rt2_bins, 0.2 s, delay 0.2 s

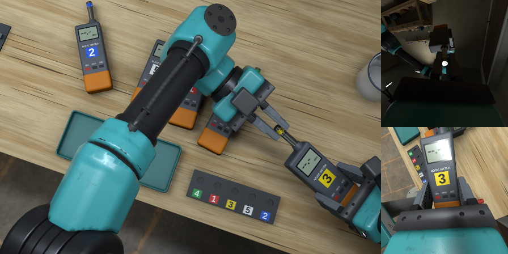R 579 -227 148, 37 61 -70, 85 -53 0, 55. L 664 -113 179, -50 -82 -26, 76 -57 32, 12. Camera 491 11 920, 21 2 -98, 11 -99 0

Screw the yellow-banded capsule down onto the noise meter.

0 128 128 128 128 128 128 134 129 128 128 90 59 114 233
